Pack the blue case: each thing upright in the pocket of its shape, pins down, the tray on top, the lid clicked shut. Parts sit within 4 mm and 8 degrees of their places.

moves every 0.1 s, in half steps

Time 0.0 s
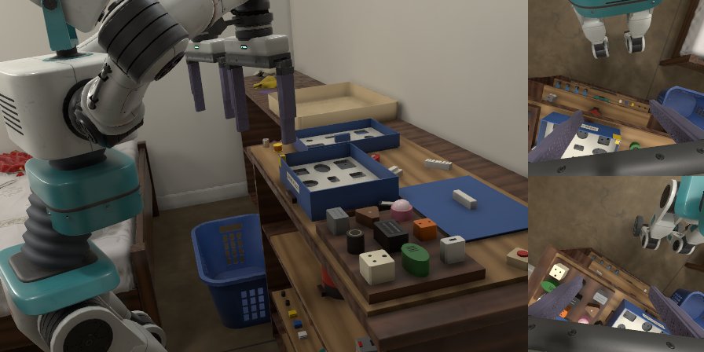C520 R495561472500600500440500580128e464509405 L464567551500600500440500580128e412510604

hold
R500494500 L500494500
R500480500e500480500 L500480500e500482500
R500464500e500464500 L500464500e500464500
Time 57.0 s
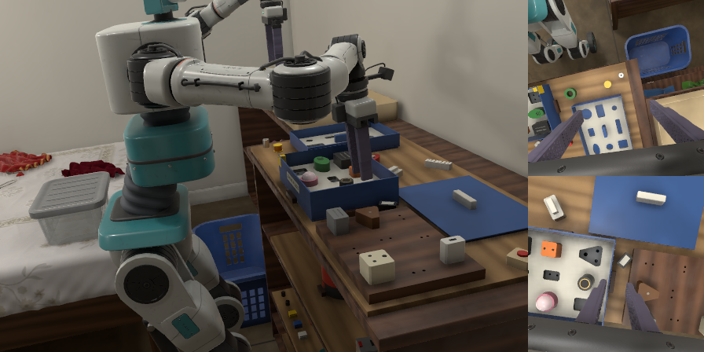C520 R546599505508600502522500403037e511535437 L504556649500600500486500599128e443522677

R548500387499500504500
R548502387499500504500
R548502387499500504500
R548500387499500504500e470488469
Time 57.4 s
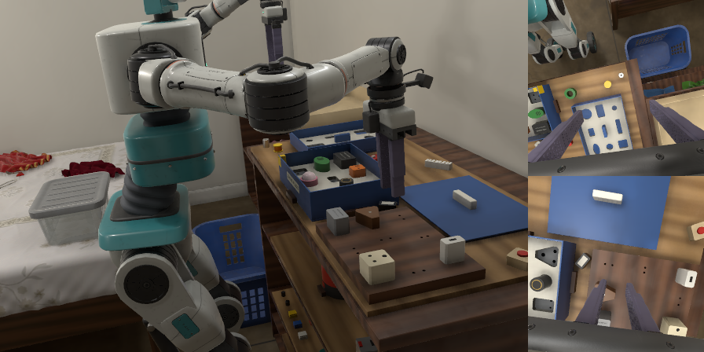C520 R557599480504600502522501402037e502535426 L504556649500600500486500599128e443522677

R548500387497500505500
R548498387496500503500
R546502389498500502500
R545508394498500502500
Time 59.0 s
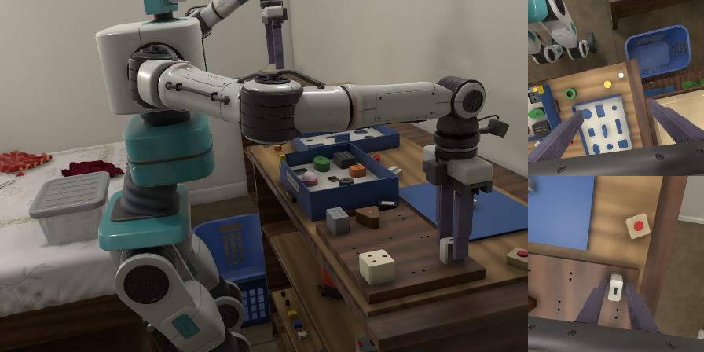C520 R572613444500600500522500402037e500538424 L504556649500600500486500599128e443522677

hold
R500502500
hold
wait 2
R500498502
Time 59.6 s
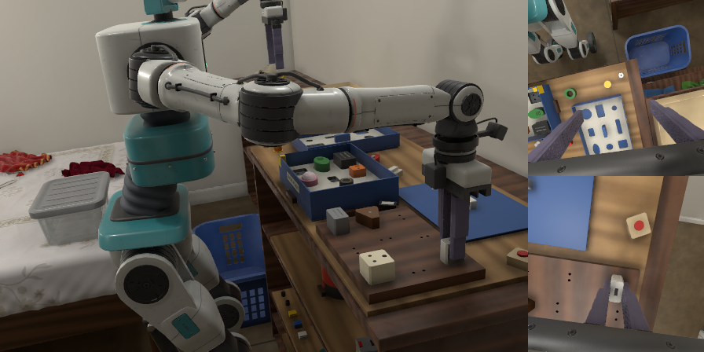C520 R572614444500600500522500402021e500539424 L504556649500600500486500599128e443522677

R500486502
R500468500
R500432500
R497404507500498502500
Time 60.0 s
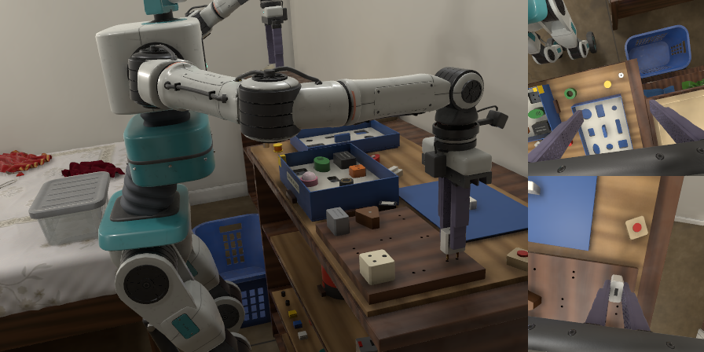C520 R572609445500600500522500402021e499536423 L504556649500600500486500599128e443522677

R489404527500488502500
R480426555500476500500
R467460586498462500500e507484505
R458486610500452502500e514492512
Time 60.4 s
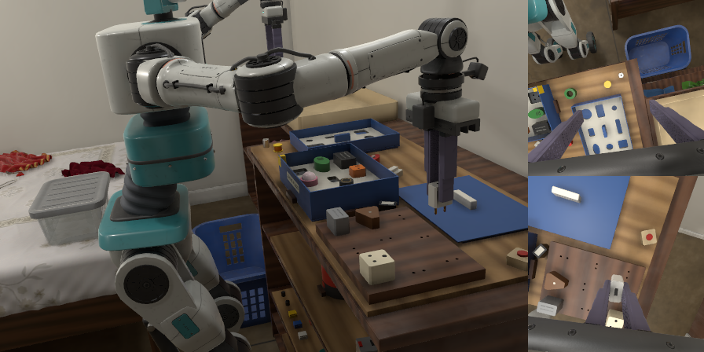C520 R569591453501600500534499406021e500531424 L504556649500600500486500599128e443521677

R454498621500446502500e520498519
R452500623500446502500e527500525
R454500623502446502500e533500533
R454500623502446502500e534500542
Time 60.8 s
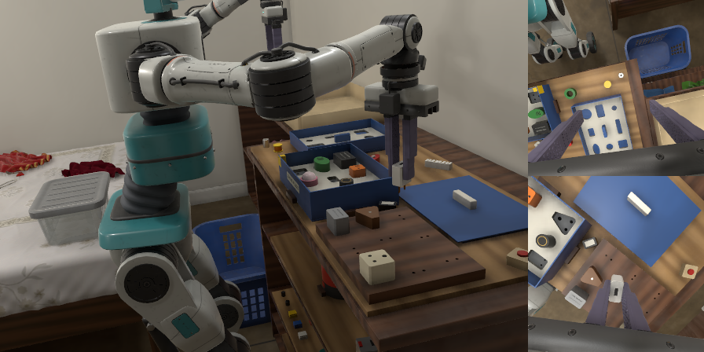C520 R557590482500600499572499431021e505531429 L504556649500600500486500599128e443521677

R454500623500446502500e540498551
R454500623500446502500
R454500623502446500500
R454500621502446500500
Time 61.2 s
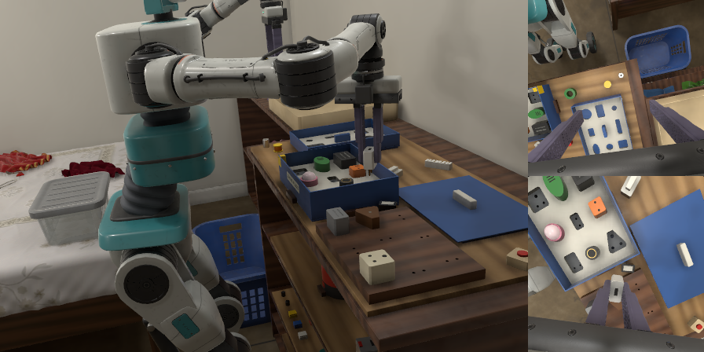C520 R549590506500600499592500461021e515531442 L504556649500600500486500599128e443522677

R454502621502446502500
R454504621502448502500
R455518616500450500500
R459536605500454500500
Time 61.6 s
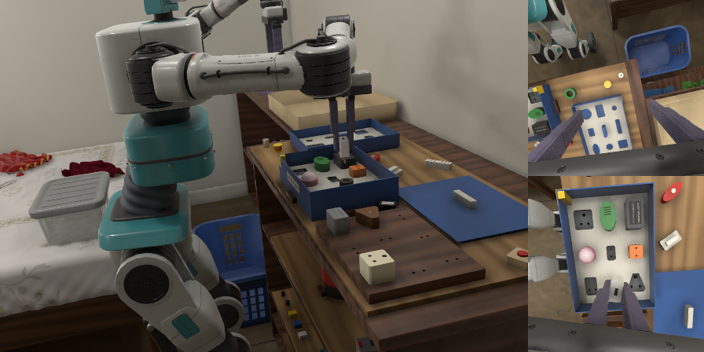C520 R537592535500600499600500505021e523531462 L504556649500600500486500599128e443521677

R473558574502468500500
R485570541502482500500
R495556515
R498534502502498500500
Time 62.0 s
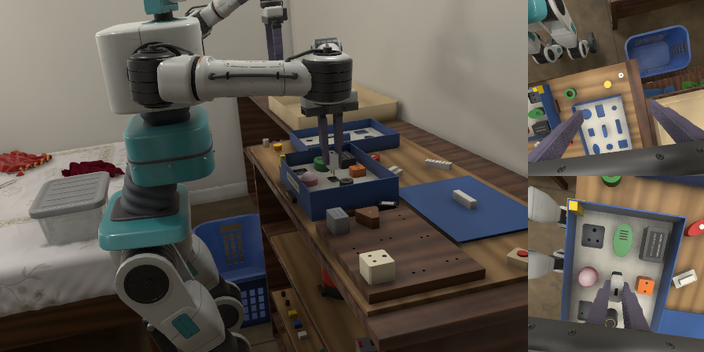C520 R533604546500600499598500522021e525538472 L504556649500600500486500599128e443522677

hold
R500504498
R502500500
hold
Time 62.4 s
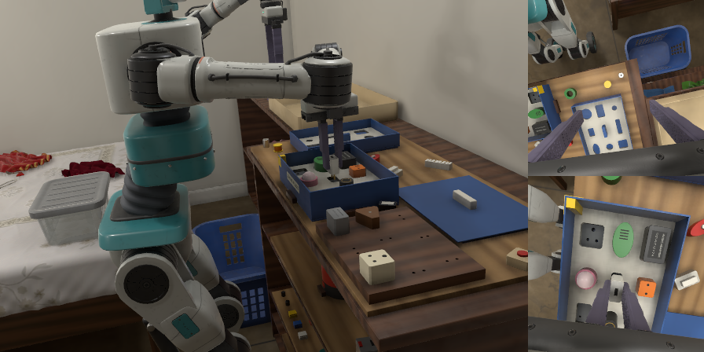C520 R533606546500600500598500522021e524539471 L504556649500600500486500599128e443522677

hold
R500504500
R500508498
R500510498
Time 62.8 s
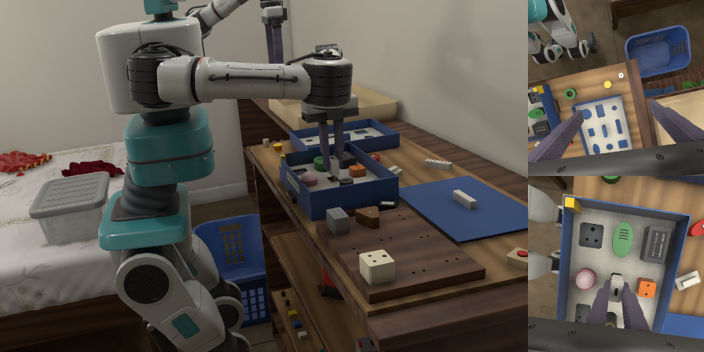C520 R533607546500600500598500522021e524539471 L504556649500600500486500599128e443522677

R502510498
R502512498
R500512500
R500510500
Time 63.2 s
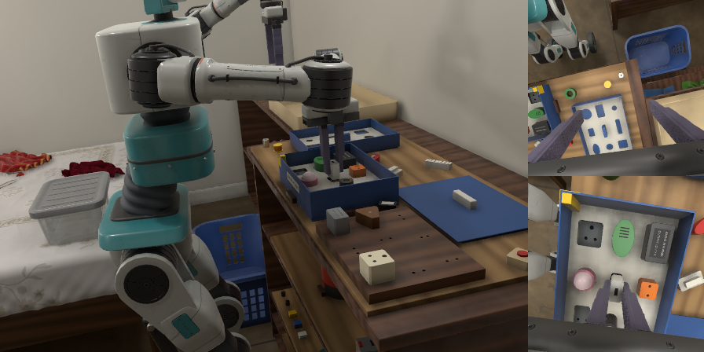C520 R533610546500600500598500522021e524540471 L504556649500600500486500599128e443522677

R500510500
R500512500
R500512500
R500510500
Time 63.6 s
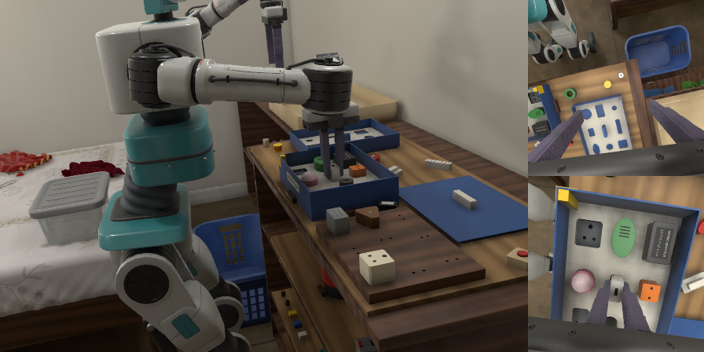C520 R533612546500600500598500522021e524542471 L504556649500600500486500599128e443522677

R500508500
R500506500
hold
hold
R500502500500498500510
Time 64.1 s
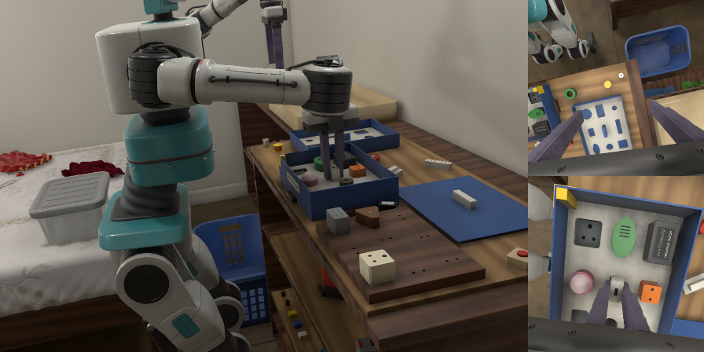C520 R533613546500600500598500522021e524542471 L504556649500600500486500599128e443522677

R500502500500498500507
R500502500500500500500
hold
hold
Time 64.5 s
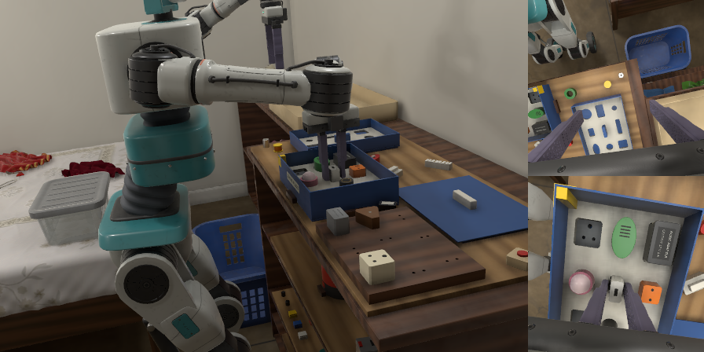C520 R533613546500600500598500522028e524542471 L504556649500600500486500599128e443522677

hold
R500492500
R500478500
R500456500
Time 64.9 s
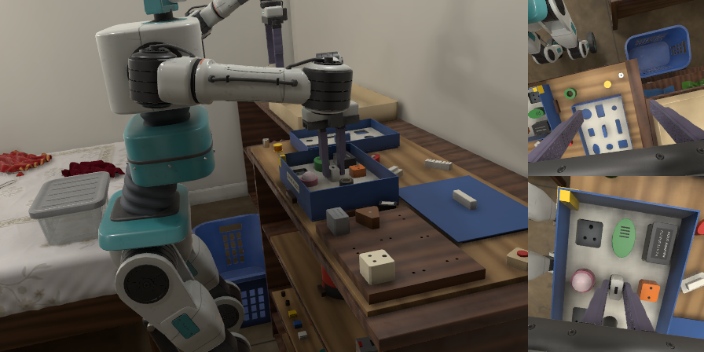C520 R533610546500600500597500522028e524541471 L504556649500600500486500599128e443522677

R500432498
R501436484500500500520
R500464457
R502488424498500500532e486484427
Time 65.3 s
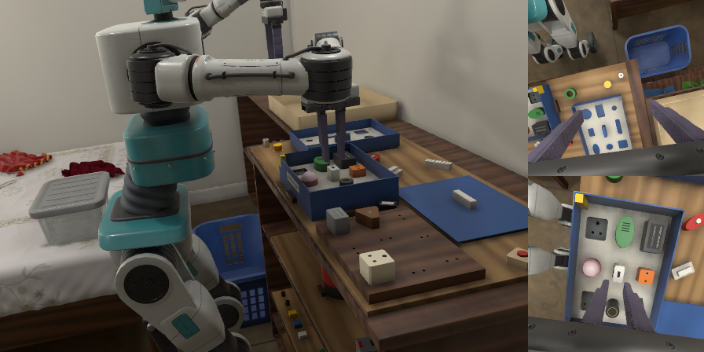C520 R533599539500600500597499522033e524536467 L504556649500600500486500599128e443522677

R504496393 Le498498500
R505498377
R504500371500500502500
R504504369
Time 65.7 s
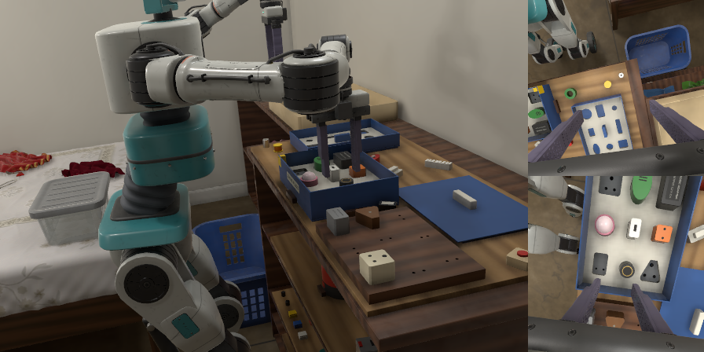C520 R534599513500600501598500522060e515533443 L504556649500600500486500599128e443521677

R506500369
R506500369
R504500369
R504500371498502500500
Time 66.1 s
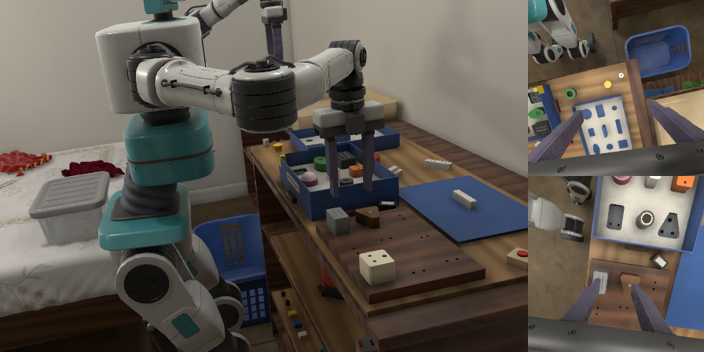C520 R535599484500600501598500522060e498533422 L504556649500600500486500599128e443521677

R506500371
R506500371
R506500369
R504504373
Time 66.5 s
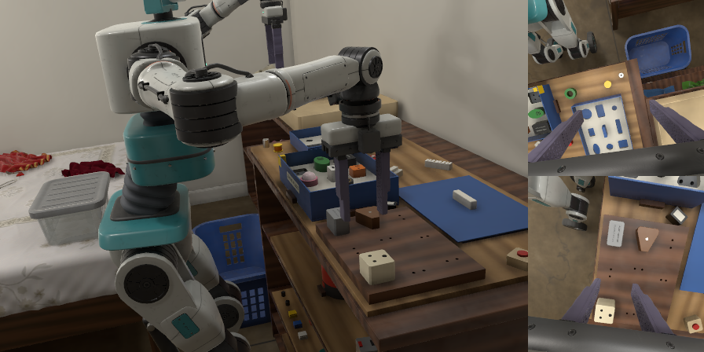C520 R537599455500600501598500521060e479533410 L504556649500600500486500599128e443521677

R506510379
R504516402
R502522436
R502520469
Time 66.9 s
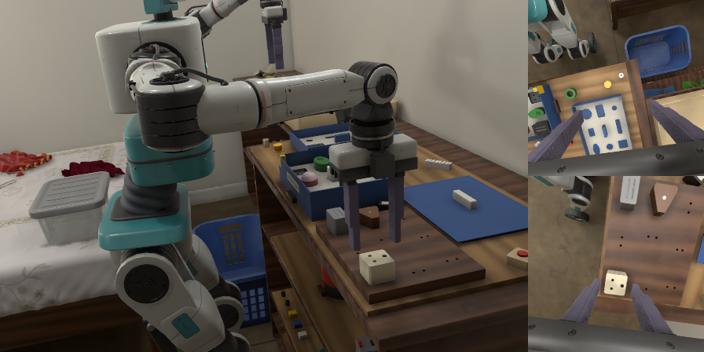C520 R537603437500600501598500521060e469532407 L504556649500600500486500599128e443521677

hold
R500502498
hold
hold
R502508502
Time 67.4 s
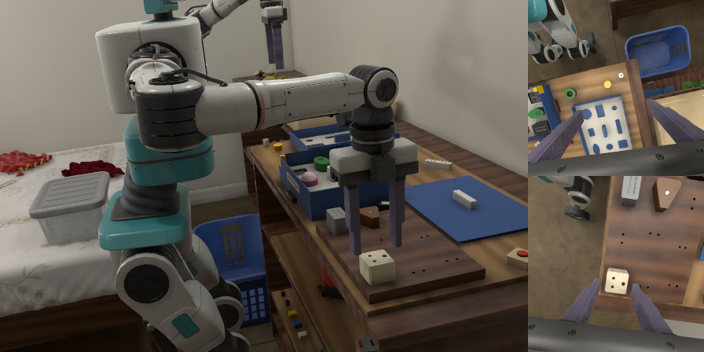C520 R537604437500600500598500521060e469532406 L504556649500600500486500599128e443521677

R502518502
R500536502
R500548500
R500540498
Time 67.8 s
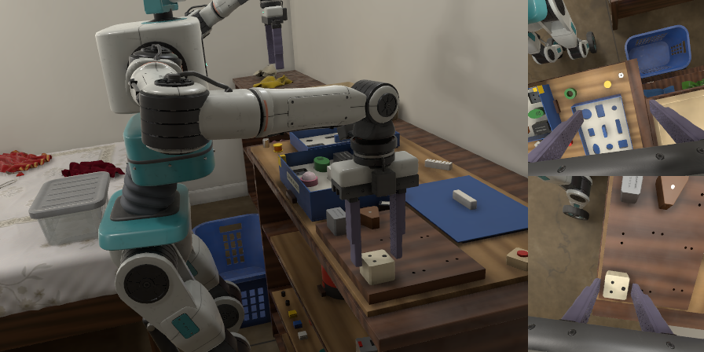C520 R537609437500600500598500521060e470533407 L504556649500600500486500599128e443521677

R500524500500500500460
R500510502500500500460
R500504500500500500460
R500500500500500500460
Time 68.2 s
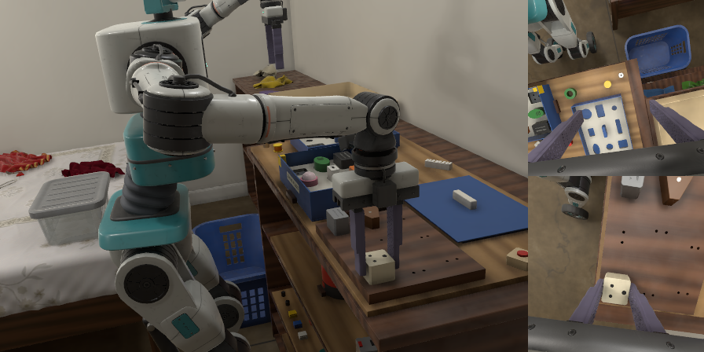C520 R538614437500600500598500521045e470534407 L504556649500600500486500599128e443521677

R498500500500500500490
R500500500500500500490
R500498500500500500490
R500488500
R500470500
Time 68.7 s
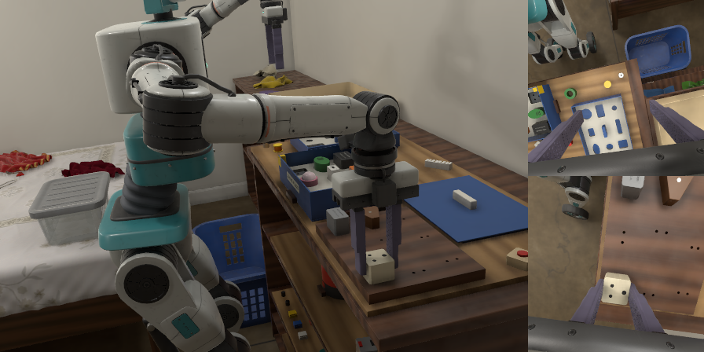C520 R537613437500600500598500521045e470534407 L504556649500600500486500599128e443521677

R500434500
R499404506500498500500
R495404527500490500500
R490424555500480500500
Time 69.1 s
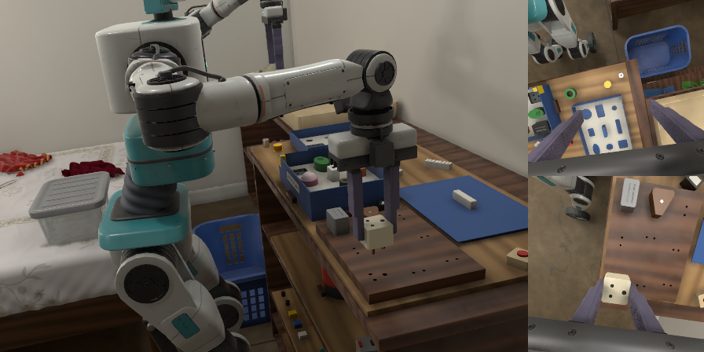C520 R537596439501600500597499524045e469532407 L504556649500600500486500599128e443521677

R484456587500470502500
R478484612500460502500e548496517 Le500502500
R477498624500456500500e559496523
R475500627500456500500e571498531
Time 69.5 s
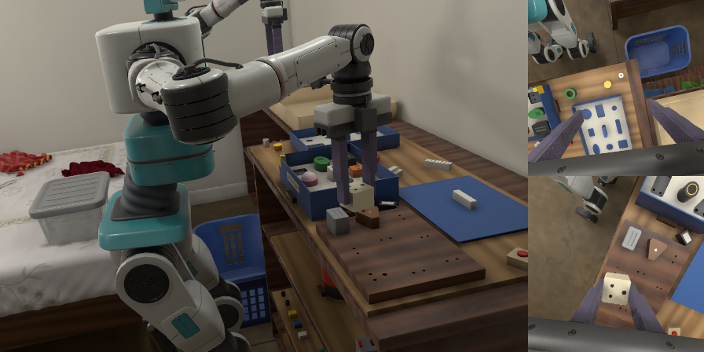C520 R533590458500600499589500546045e479531410 L504556649500600500486500599128e443521677

R475500627502456502500e579500540
R475500627502456502500e585500551
R475500627502456502500e589500563
R475500627502454500500e587500575
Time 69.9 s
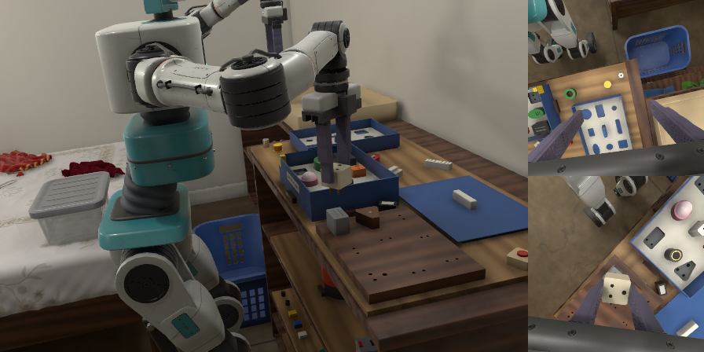C520 R527590489500600499565501576045e497531422 L504556649500600500486500599128e443521677

R475500627502454500500e585498586
R475500627502456500500e579498597
R477500626502456500500e571496607
R477500626502456500500e562494614
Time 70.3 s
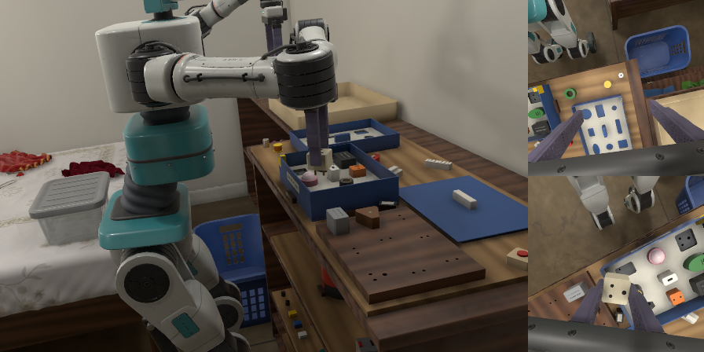C520 R522590517500600499536501593045e515530443 L504556649500600500486500599128e443521677

R475500627502456502500
R475500627502456502500
R475500625502456500500
R476504623502456500500
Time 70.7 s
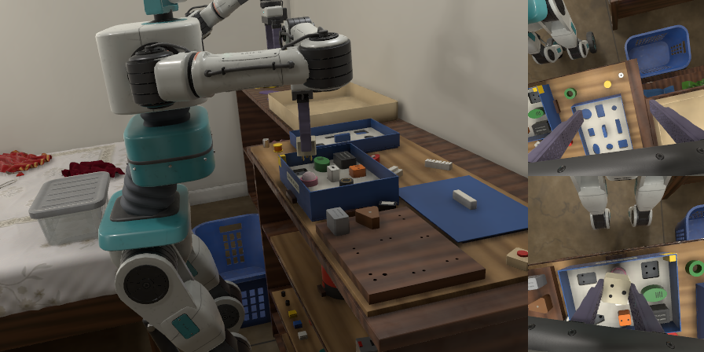C520 R517590544500600499503501600045e525530471 L504556649500600500486500599128e443522677

R480518612502460500500
R485538592502468500500
R490558555502480500500
R496570523
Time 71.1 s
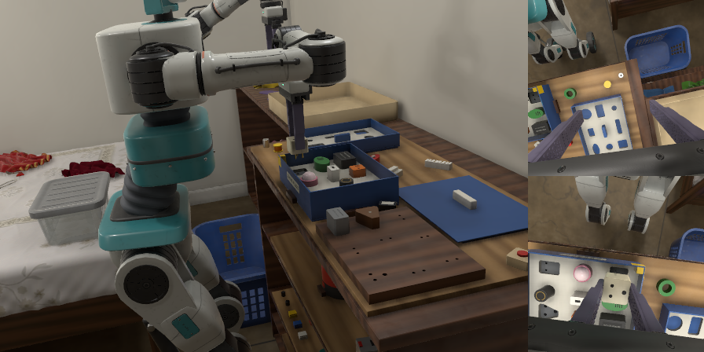C520 R513598564499600499479501598045e525533491 L504556649500600500486500599128e443522677

R501556506
R502532500502500500500
R502512498
R502504498
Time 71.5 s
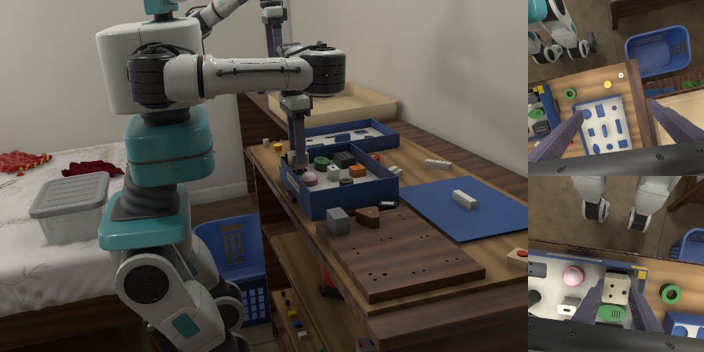C520 R513606565500600500478500598045e525538490 L504556649500600500486500599128e443522677

hold
hold
hold
R500504500
R500508498500502500500
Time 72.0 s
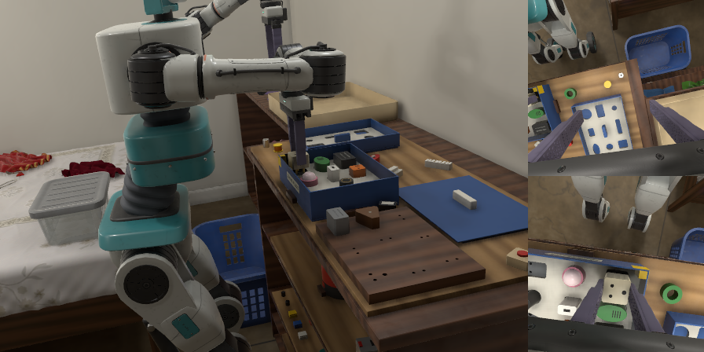C520 R513607565500600500479500598045e525538490 L504556649500600500486500599128e443522677

R500510498
R500508500
R500508500
R500510500
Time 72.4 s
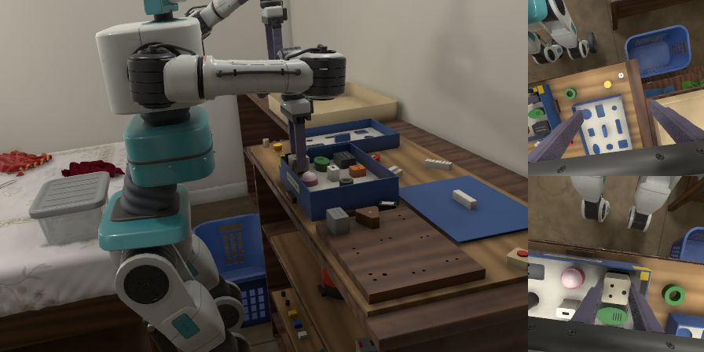C520 R513608564500600500479500598045e525539490 L504556649500600500486500599128e443522677

R500510500
R500510500
R500510500
R500510500
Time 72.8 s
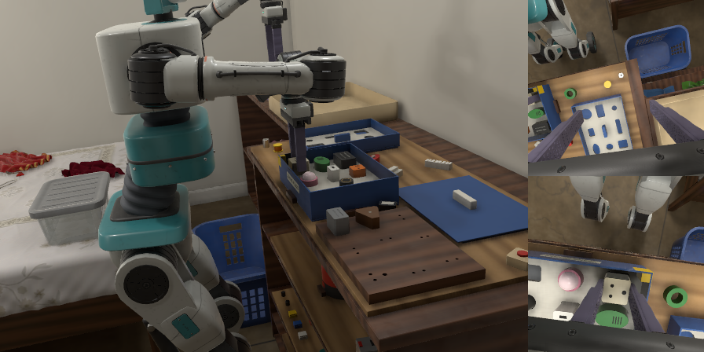C520 R513611564500600500479500598045e524540490 L504556649500600500486500599128e443522677

R500508500
R500508500
R500510500
R500510500
